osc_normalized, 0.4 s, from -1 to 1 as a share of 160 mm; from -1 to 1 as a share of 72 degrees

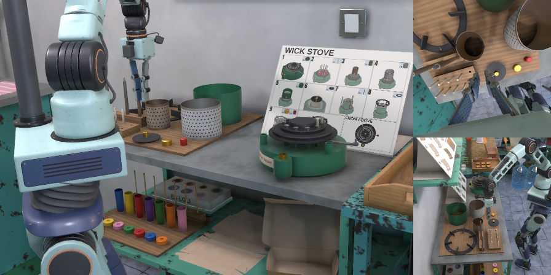R 251 511 1001, 0 -1 -100, 57 -82 0, 17. Base. Camera -43 -1182 1408, 27 91 -31, 95 -30 -5

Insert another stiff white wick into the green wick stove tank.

[-0.297, 0.341, -0.034, 0.000, -0.003, 0.031, 0.75, 0.000, 0.000, 0.000]
